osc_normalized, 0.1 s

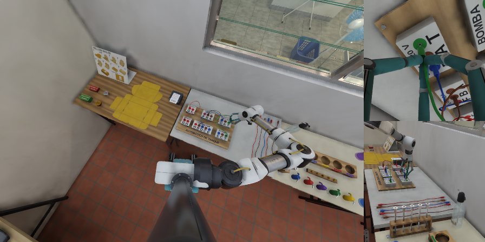R 491 -429 110, 10 25 -96, -23 95 22, 2, tips 0 -10 199, 6 3 200, -6 3 200. Base. Camera 30 -8 1208, 36 3 -93, 8 -100 -1

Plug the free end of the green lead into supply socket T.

[0.002, 0.002, -0.006, 0.000, 0.000, 0.000, 1.00, 0.000, 0.000, 0.000, 0.000, 0.000, 0.000, 0.000, 0.000, 0.000, 0.000, 0.000, 0.000]
